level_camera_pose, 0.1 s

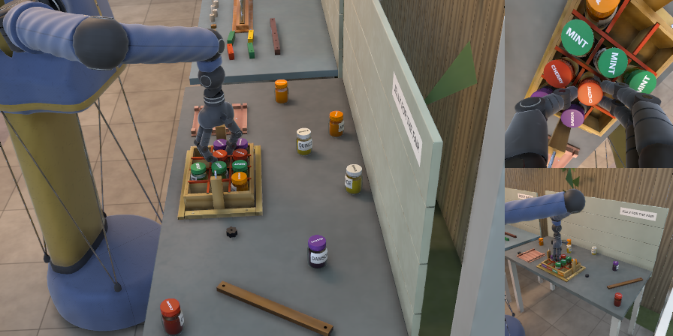R -169 1093 1646, 0 100 0, -87 0 -49, 36, tips 0 -30 176, 15 29 178, -15 29 178. Base. Camera 1185, -4 58 82, 100 6 0
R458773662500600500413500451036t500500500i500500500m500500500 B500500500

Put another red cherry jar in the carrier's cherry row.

R458773662500600500413500451042t500498500i500503500m500503500
